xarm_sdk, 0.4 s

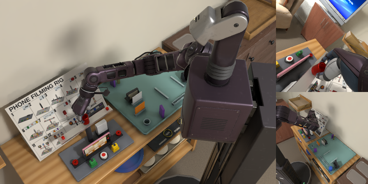R 517 -128 202, 0 -2 -100, 47 88 -2, 16, tips 8 19 105, 15 56 105, 5 38 59, -8 34 52, -18 33 48. Base. Camera 188 528 1184, 9 -65 -76, -99 -13 -1
arm.set_servo_cartesian([517.4, -128.2, 201.6, -179.1, 0.3, 152.1])
arm.set_gripper_position(164)
arm.move_thumb(7.6, 19.0, 104.9)
arm.move_index(15.1, 56.3, 105.4)
arm.move_middle(5.3, 37.9, 58.6)
arm.move_ring(-8.1, 34.4, 52.1)
arm.move_little(-18.2, 33.1, 47.7)
base.move(0.0, 0.0, 0.0)

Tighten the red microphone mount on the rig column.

arm.set_servo_cartesian([517.3, -128.5, 201.4, -179.0, 0.3, 152.0])
arm.set_gripper_position(222)
arm.move_thumb(10.4, 15.7, 104.3)
arm.move_index(13.6, 61.3, 105.0)
arm.move_middle(5.3, 37.9, 57.8)
arm.move_ring(-8.2, 34.4, 51.3)
arm.move_little(-18.1, 33.1, 47.8)
base.move(0.1, 0.0, 0.0)
